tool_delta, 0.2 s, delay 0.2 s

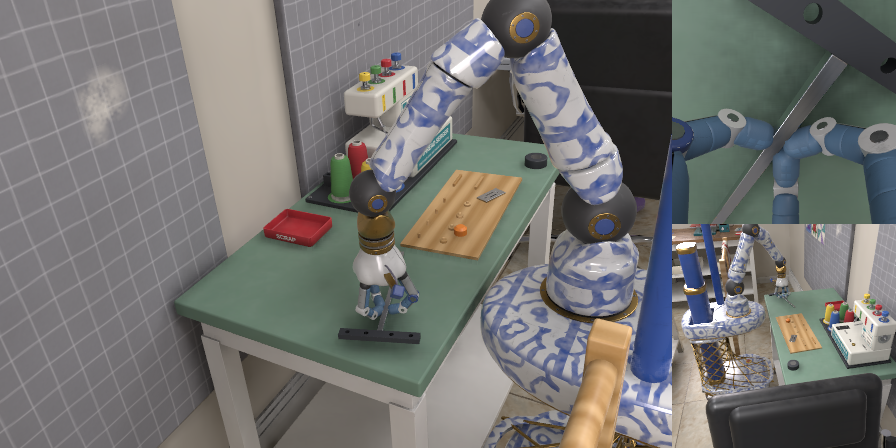R 16 712 910, 1 100 6, -97 0 24, 6, tips 0 -16 132, 5 6 132, -7 6 131. Base. Camera 1470, -5 50 87, 100 10 0

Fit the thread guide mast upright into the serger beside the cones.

R498501490500500500494t500512493i490489490m511493491
